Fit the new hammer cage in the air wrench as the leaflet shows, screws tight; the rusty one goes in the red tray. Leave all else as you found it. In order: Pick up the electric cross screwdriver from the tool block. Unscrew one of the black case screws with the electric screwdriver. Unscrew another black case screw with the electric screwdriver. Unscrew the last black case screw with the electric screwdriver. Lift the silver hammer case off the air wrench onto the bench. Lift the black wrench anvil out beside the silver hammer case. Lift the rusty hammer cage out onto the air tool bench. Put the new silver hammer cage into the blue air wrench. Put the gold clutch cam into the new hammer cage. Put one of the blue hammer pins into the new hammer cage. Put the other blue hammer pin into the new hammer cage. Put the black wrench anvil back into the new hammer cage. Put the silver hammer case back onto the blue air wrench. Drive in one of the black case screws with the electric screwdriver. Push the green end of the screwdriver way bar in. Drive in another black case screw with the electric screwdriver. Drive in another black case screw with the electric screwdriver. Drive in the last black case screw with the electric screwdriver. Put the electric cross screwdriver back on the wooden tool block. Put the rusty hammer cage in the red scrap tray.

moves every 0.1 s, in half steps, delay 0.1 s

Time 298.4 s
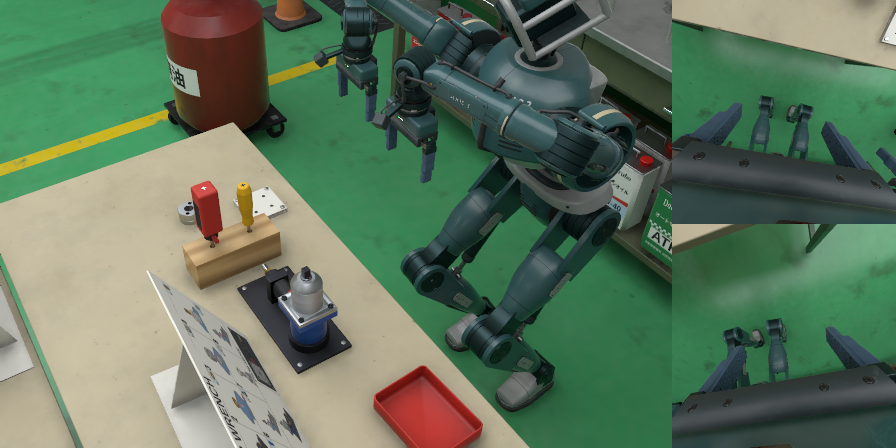C544 R511756623500600499450501587110e515715697 L534737545499600500450500586110e595697503

hold
R500496500 L500496500
R500486500e500486500 L500486500e500486500
R500474500e500472500 L500474500e500472500
R500462500e500462500 L500462500e500462500
R500452500e500458500 L500452500e501458502
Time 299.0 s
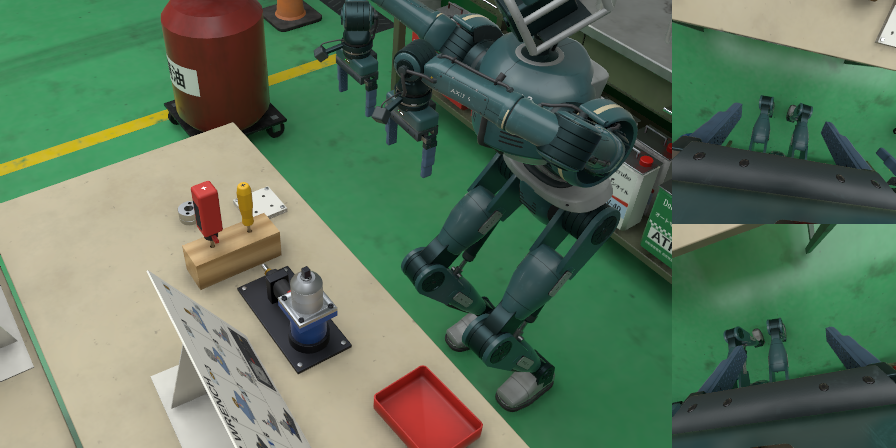C544 R511752623500600499451501587110e515711697 L534733545500600500450500586110e595694503

R500448500e499456498 L500448500e501456502
R500454500e500458500 L500454500e500458500
R500460500e500458500 L500460500e500460500
R500462500e500460500 L500462500e500460500
R500460500e500460500 L500460500e500460500
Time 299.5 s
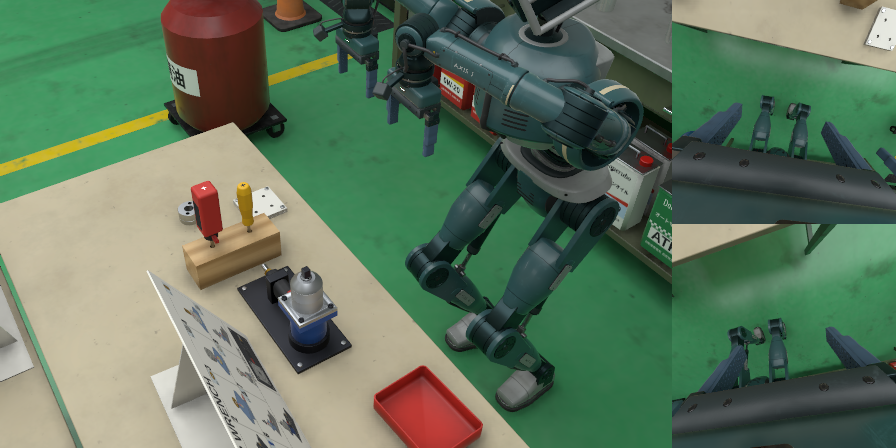C544 R511739623500600499450501587110e515700697 L534720545500600500450500586110e595682504

R500460500e500460500 L500460500e500460500
R500460500e500460500 L500460500e500460500
R500462500e500460500 L500462500e500460500
R500462500e500460500 L500462500e500460500
R500462500e500460500 L500462500e500460500
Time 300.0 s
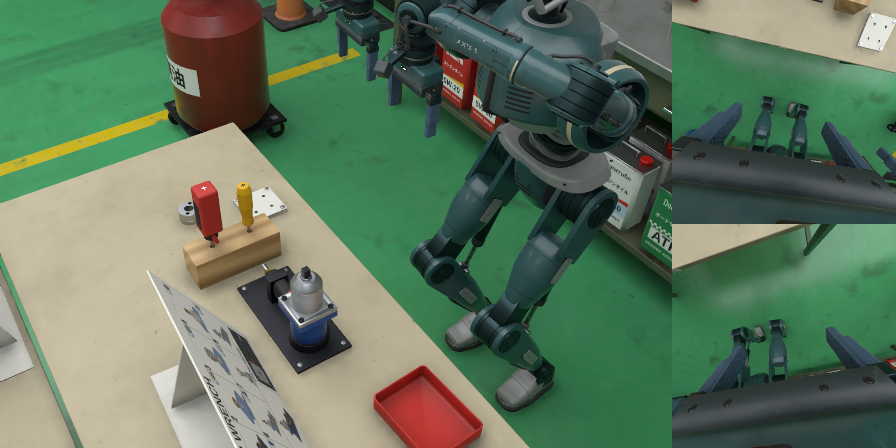C544 R511728623500600499451501587110e515689696 L534710545500600500450500586110e595671504

R500460500e500460500 L500460500e500460500
R500464500e500462500 L500464500e499462498
R500474500e499466502 L500474500e499466496
R500488500e499480502 L500488500e499480498
hold
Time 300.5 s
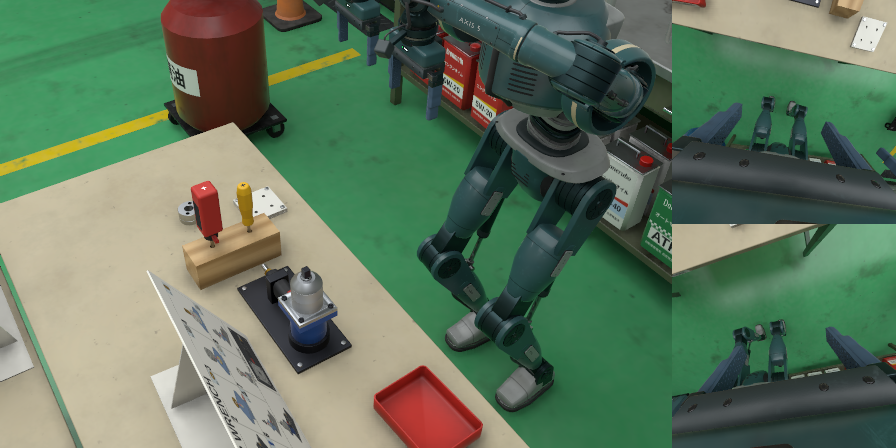C544 R511719623500600499450501587110e515678697 L534701545499600500450500586110e595661503

hold
hold
hold
hold
B504500500
B512501501
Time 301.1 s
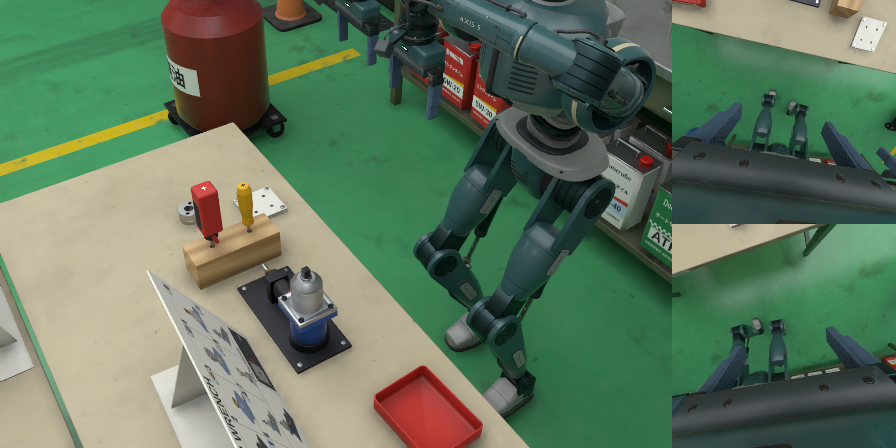C544 R511719623500600499451501587110e515678697 L534701545500600500450500586110e595660503

B522503501
B533505502
B543506502
B551506503
B557507503
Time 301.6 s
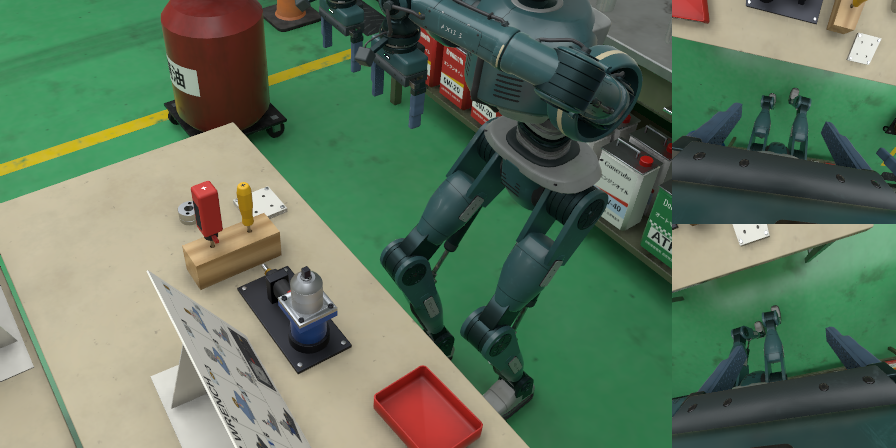C544 R500719614500600499450501587110e504678688 L523700537499600500449500586110e585660495

B561508504
B564509504
B566509504
B566508503
B563508503
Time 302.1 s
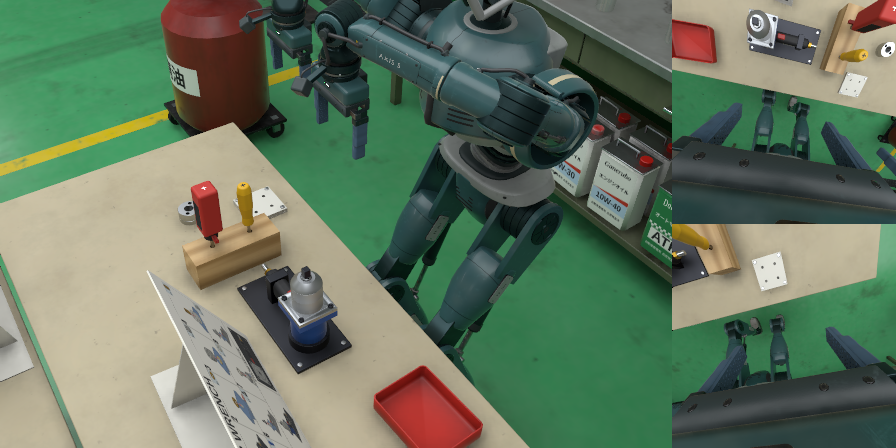C544 R473719591500600499449501586110e475678665 L497701514499600500448500585110e560660474

B559508504
B553507504
B546506503
B538505502
B529503501
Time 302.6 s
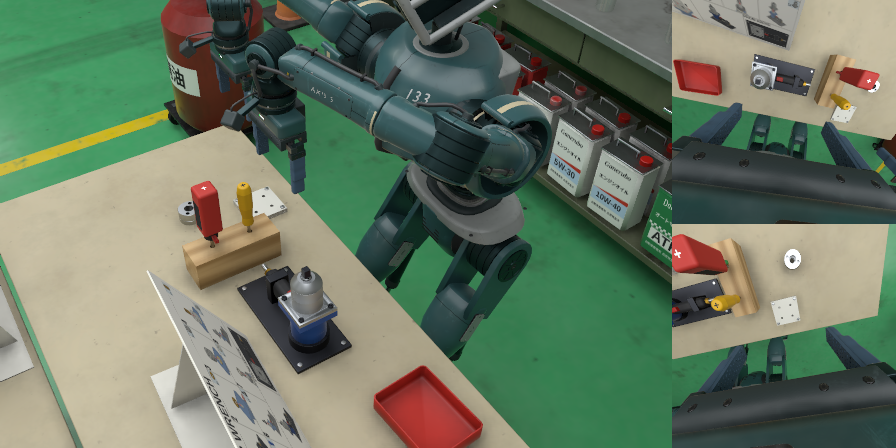C544 R448719570500600499448501585110e450678645 L473701494500600500447500585110e536660454

B518502501
B508501500
hold
hold
hold
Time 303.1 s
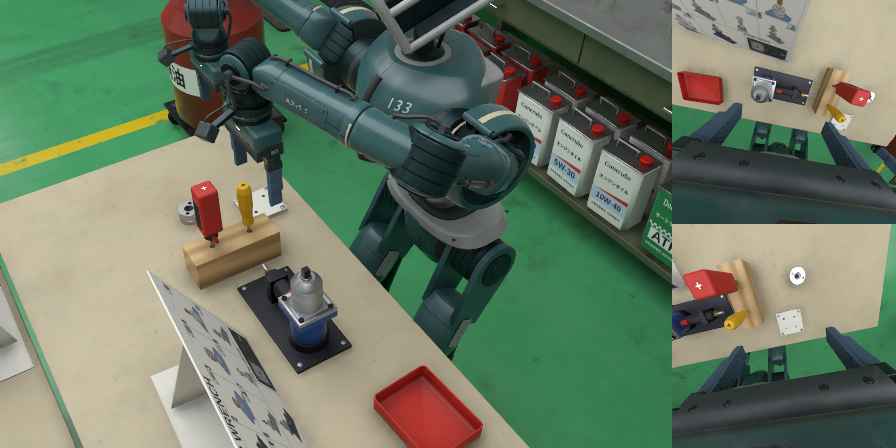C544 R441719565500600499448501585110e443678639 L467701488500600500447500585110e530660448

hold
R518500520 L484516517500500500460
R534500540 L467530538
R536500546 L456542556
R531500537 L449550562
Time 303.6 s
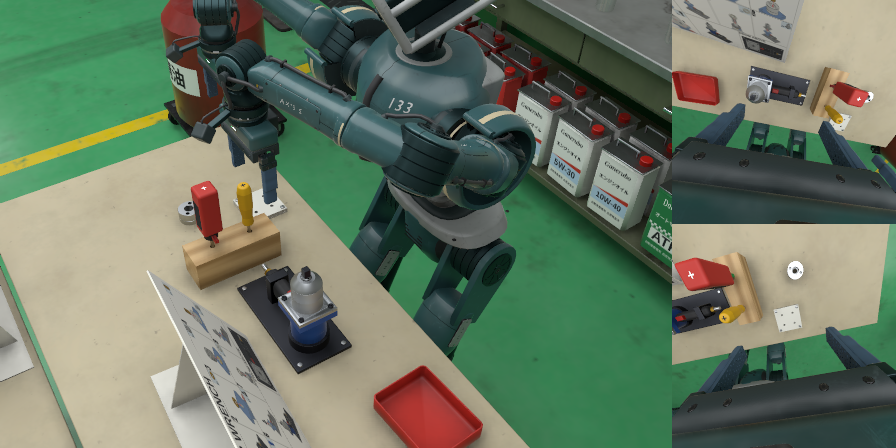C544 R445719569500600499448501585110e445680643 L463704492500600500447500585098e526661451

R520500519 L445554563e439514549
L444554566e438516553
R501500502 L444554566e439522555
L444554566500502500500e442528558
L444554566e445532563
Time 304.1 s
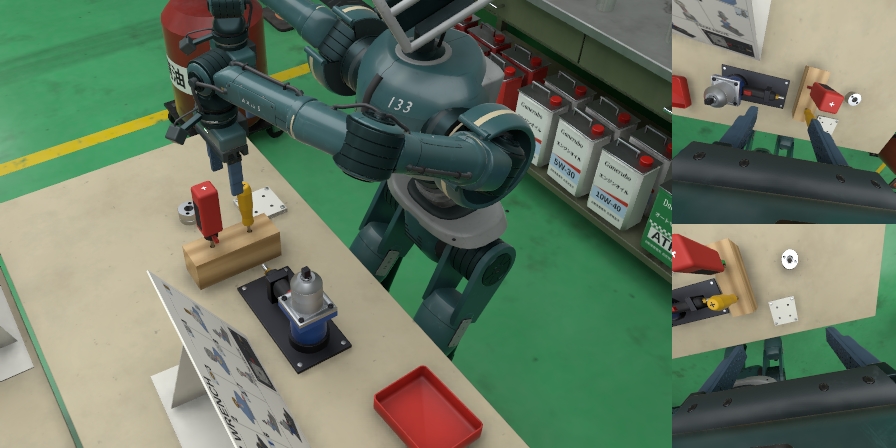C544 R449719574500600499448501585110e447682647 L449718510500600499447501585070e509665464

L447550563e452532564
L457542552e462530555
L467530538e474524541
L483516520e488512522
hold
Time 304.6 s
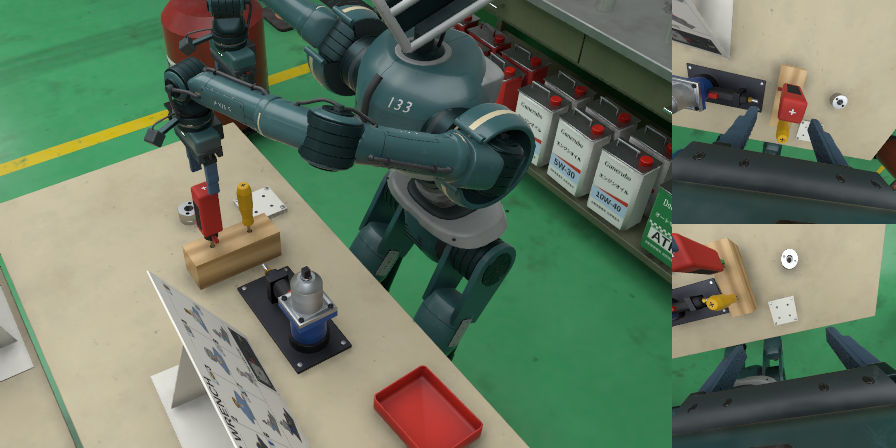C544 R449719574500600499447501585110e447682647 L436730525501600499447501585070e496674480

hold
hold
L495516504502500499500
L491534505
L493552504
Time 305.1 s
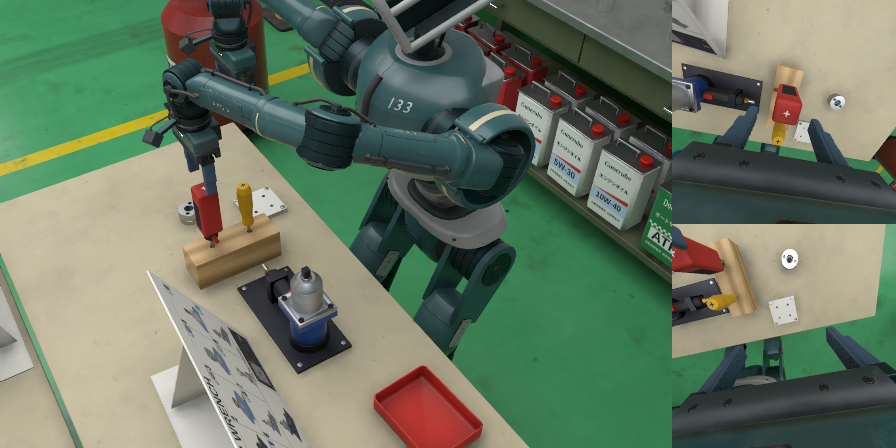C544 R449719574500600499447501585110e447682647 L435732526500600500447500585070e496675481

L498564501
L501572502e493528496
L500572500e493530496
L501566502e493528498
L500554500
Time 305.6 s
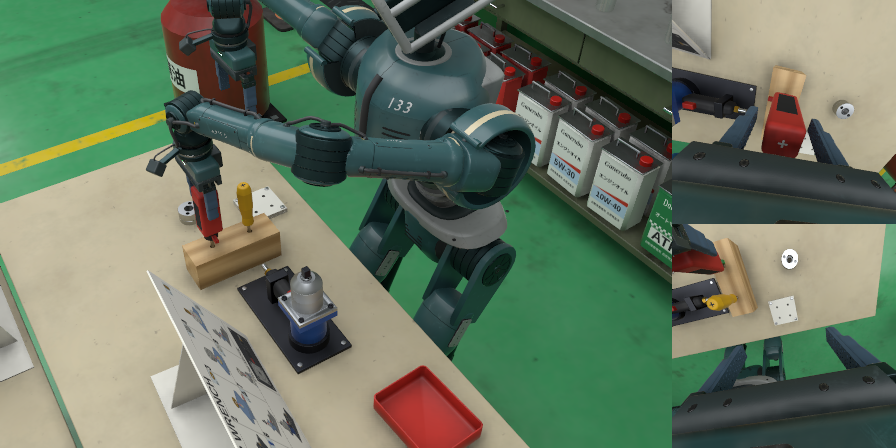C544 R449719574500600499447501585110e447682647 L434749526500600500447500585070e493683480

L500532500
hold
hold
L500500500500500500460
L500500500500500500460
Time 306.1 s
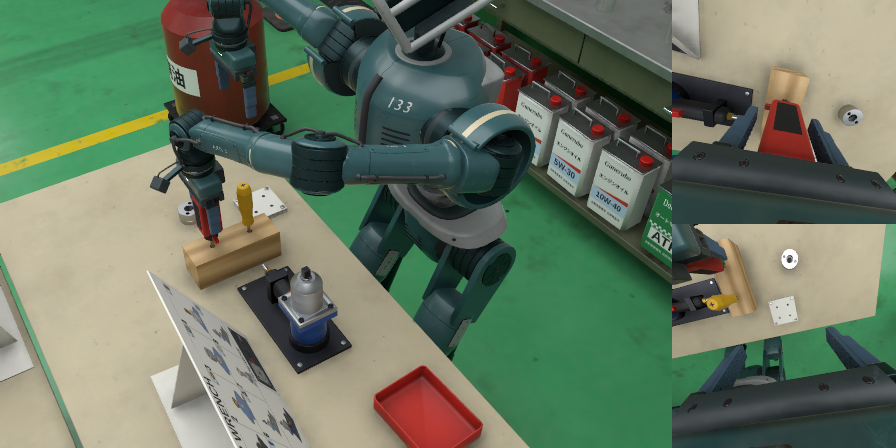C544 R449719574500600499447501585110e447682647 L434757527500600500448500585070e492687480

L500500500500500500461
hold
hold
hold
hold
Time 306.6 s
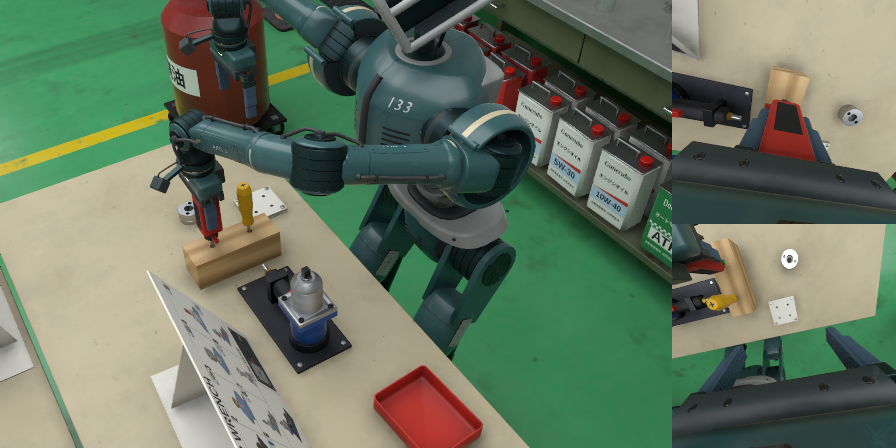C544 R449719574500600499447501585110e447682647 L434757527500600500448500585042e492687480

hold
L500478500
L499454498
L499428498
L500408500
L501396498e517448508
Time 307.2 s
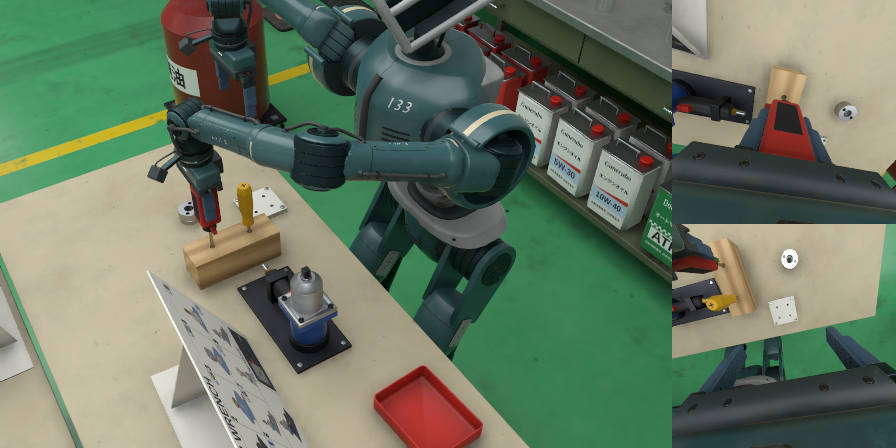C544 R449719574500600499447501585110e447682647 L434749526500600501447500585042e493683480

R501498496498500501470 L505396488e520446503
R506496471493496506500 L517412464500490500500e528454475
R510496441487492514500 L530432437500482500500e538460450
R515496415481488520500 L541450418502478499500e547466432
R517492399475484522500e485454446 L543458409502476499500e554472426
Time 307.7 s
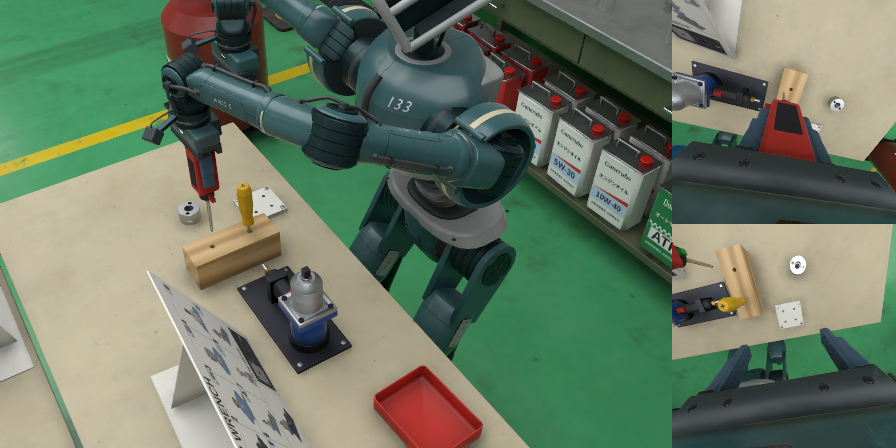C544 R450719568495600494445502584091e445679644 L438724519500600500442500581042e500670475

R518490395475484522500e485454440 L545462408499474498500e557478430
R518490395475484522500e485458434 L545462408499474498500e559480437
R518492395473484522500e488462430 L544462406499474498500e560482441
R520490395474484524500e492464427 L546460406499474498500e561484445
R520488395474484524500e495466423 L546460408499476498500e563488453
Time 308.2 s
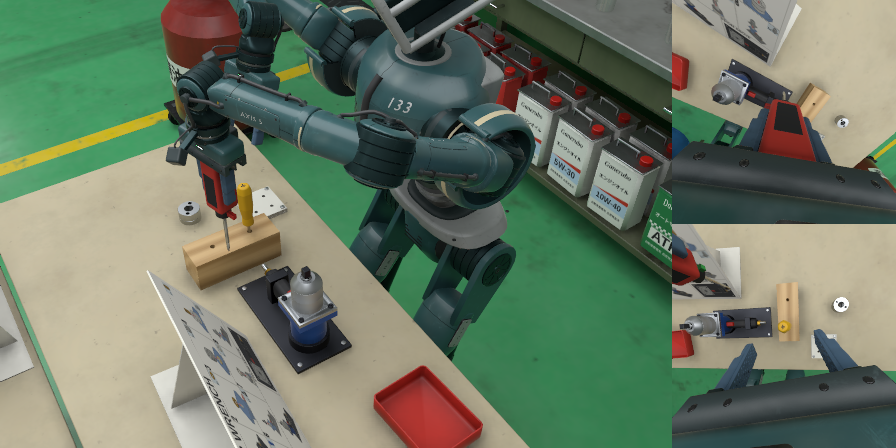C544 R455716540477593471433507574080e441667626 L450714494500600501424499565042e516664457

R520488395473484522500e498470421 L543462411499476498500e559492458
R520488396473484522500 L535468426500480500500e549494467
R520488396473484522500 L526476445500484500500e536496479
R520486396473486522500 L515486471
R520486396473486522500
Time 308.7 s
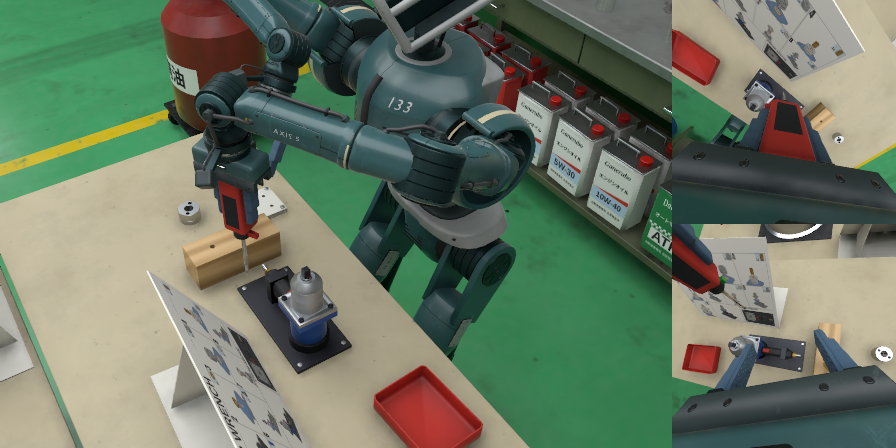C544 R460713511464577447421506561080e441659604 L460705472500600502413500549042e530662446

R520486396473484522500
R521486398475484522500
R518488416478488519500e514502432 L500498500
R513490438484490515500
R507494467490494509500
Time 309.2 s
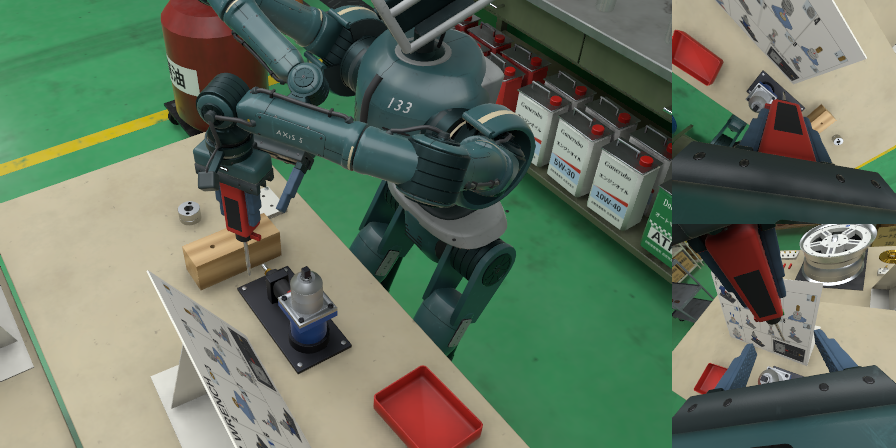C544 R465710485459555427413502550080e444658582 L461704471501600501412500548042e531662446

hold
hold
R498498501
R497500497
R485510477
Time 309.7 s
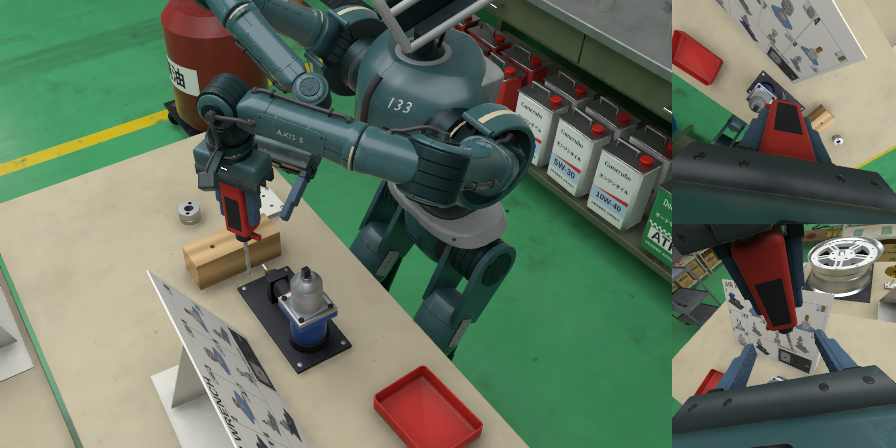C544 R466709481459550424412500547080e445659578 L461704471501600501412500548042e531662446

R475520457
R469526449
R470524452
R474516474
R476506495
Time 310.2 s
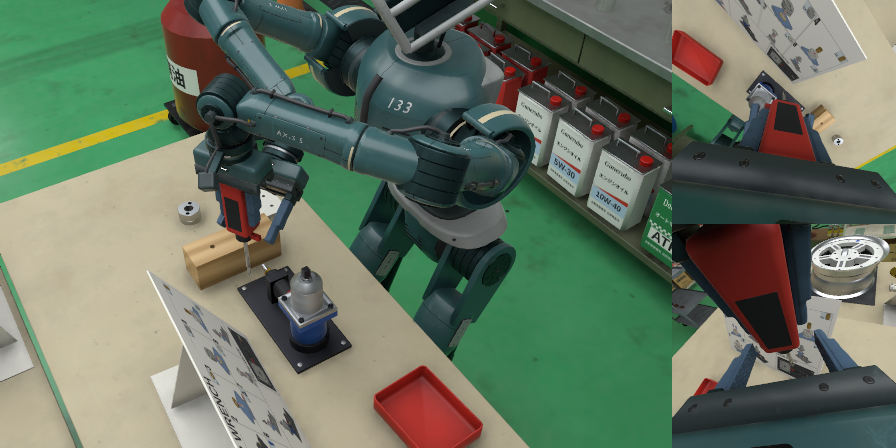C544 R460714470459550424412500547080e443664572 L461704471501600501412500548042e531662446

R476500509
R479500512
R486500508
hold
L501498498499500498500
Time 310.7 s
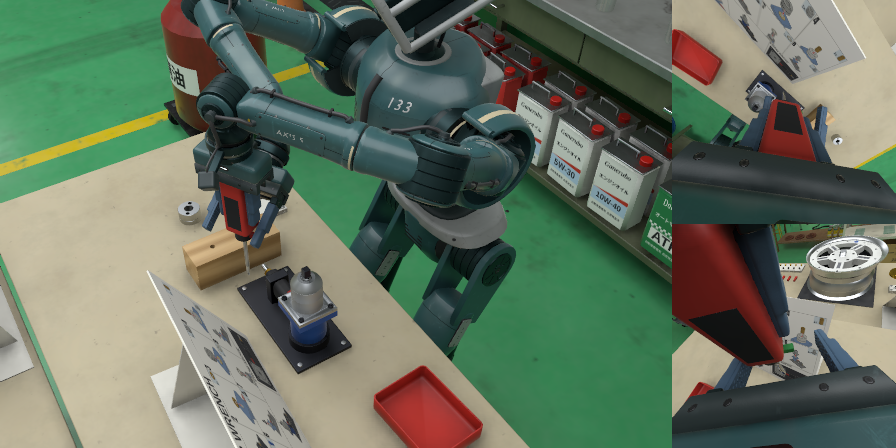C544 R454715471459550424412500547081e441666575 L460704471500600502412499548042e531662446

hold
hold
R520490519
R542480538
R549474548499502498500e516468518
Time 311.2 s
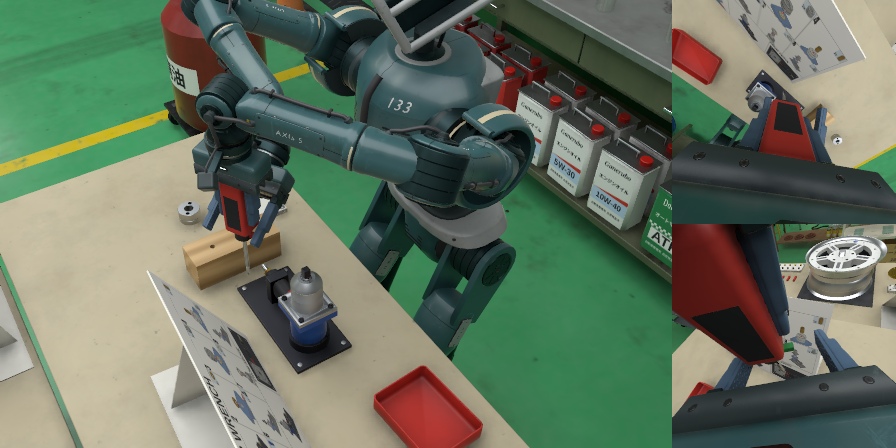C544 R456714472459550424412500547080e442665575 L460704471501600502412500548042e531662446

R538478552499508496500e515468523
R511490559501516489500
R485500565501524483500
R470506569501530481500 L501498502
R466508570501530481500 L506498500
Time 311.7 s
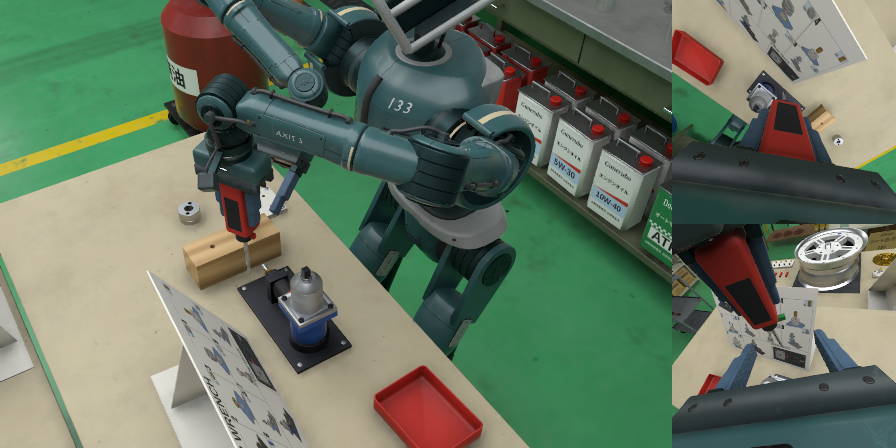C544 R462710488455553429418507557080e443659583 L460704471501600501412500548042e531662446

R466506572503530480500 L530496498
R466506572503532480500 L557494496
R466508572501532481500e493502556 L580492496
R466508572501530481500e494504560 L588492496502500499500
R466508572502530479500e497510561 L570502497
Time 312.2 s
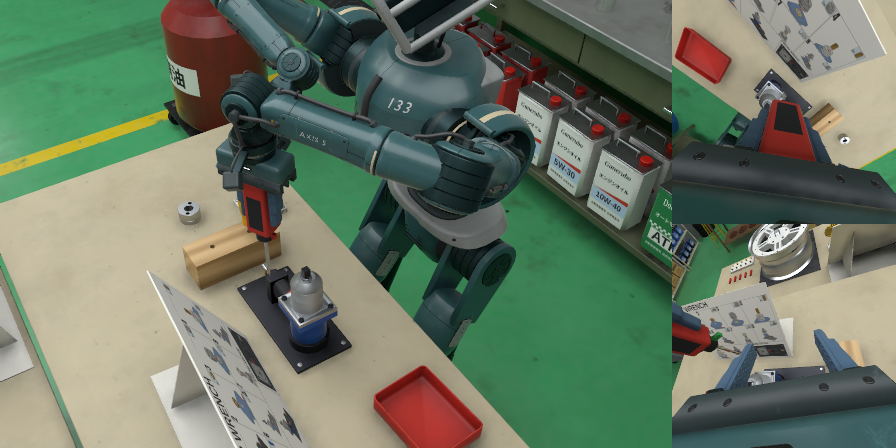C544 R453712507447563443440520578080e440660598 L471704470501600501412500548042e540662441

R470508569503530480500 L541520499
R473506558502524485500 L518550499
R479504543501518489500 L506572500e504522486
R490502522500510494500 L501574502e499520488
R498500507 L501564502e497518490
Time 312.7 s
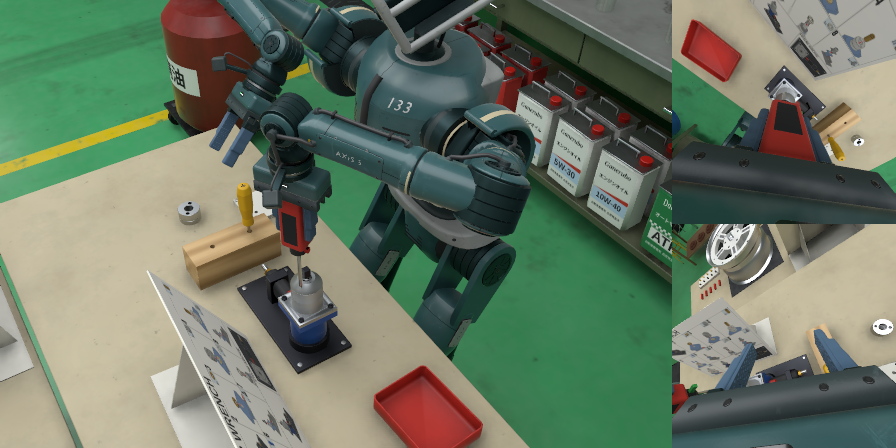C544 R445714524446572456464527589080e439664613 L482714469501600502412500548042e549667436

L500552500
R500500500 L500542500
L501524502
hold
hold
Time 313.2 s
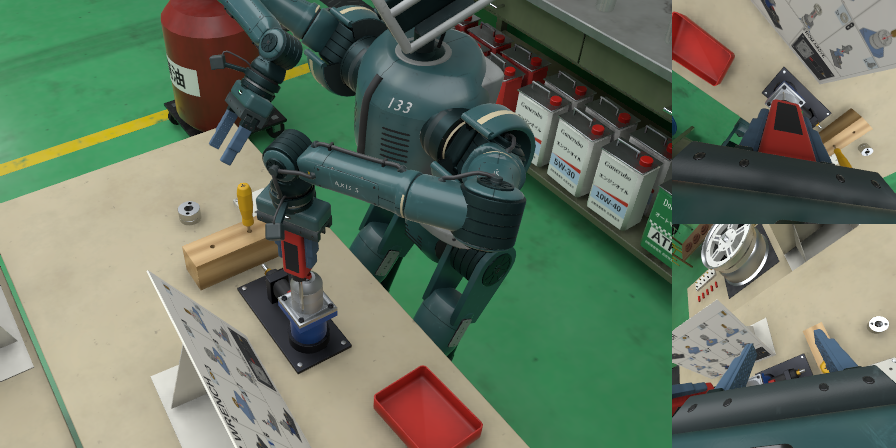C544 R445714525446573457465527590080e439664614 L482727469501600502412500548042e548671434

hold
hold
L498506494
L495514491
L496516493
L499510498
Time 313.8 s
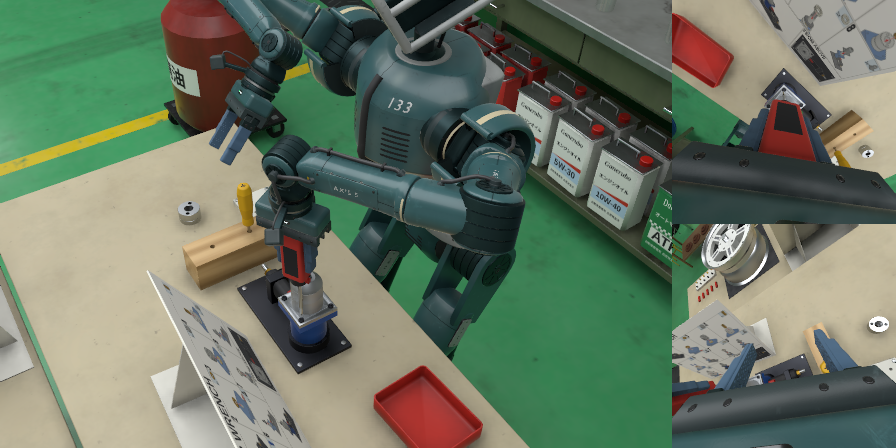C544 R445714525446573457465527590080e439664613 L481730468501600502412500548042e548672433

L501506502
hold
L500502500
L500504500
hold
L501506502
hold
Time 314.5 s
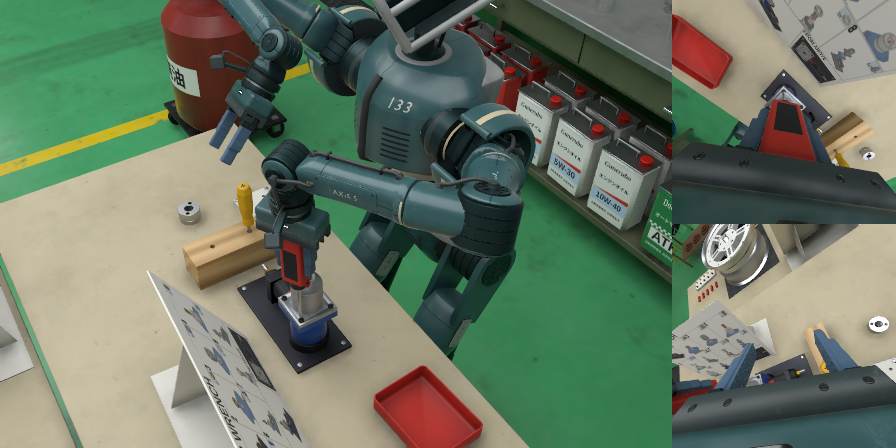C544 R445714525446573457465527590080e439664613 L481731468501600501412500548042e548673433

hold
L500506500
hold
hold
L501506502
